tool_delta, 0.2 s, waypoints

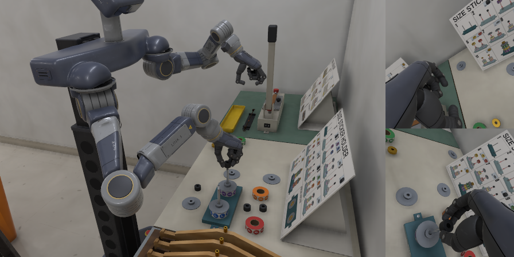R 88 557 846, 0 100 0, 92 0 40, 16, tips 15 30 124, 24 61 125, 6 61 125, -10 43 56, -22 42 51. L 207 387 1130, 0 100 0, -97 0 23, 23, tips 17 -20 107, 16 -74 108, 6 -44 74, -10 -40 66, -22 -39 60. Base. Camera 697, -2 45 89, 100 5 0

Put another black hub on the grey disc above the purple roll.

R499500506500500500485t501517495i498491497m500491496r500500500l500500500 L500500500500500500501t500500500i500500500m500500500r500500500l500500500 B500500500
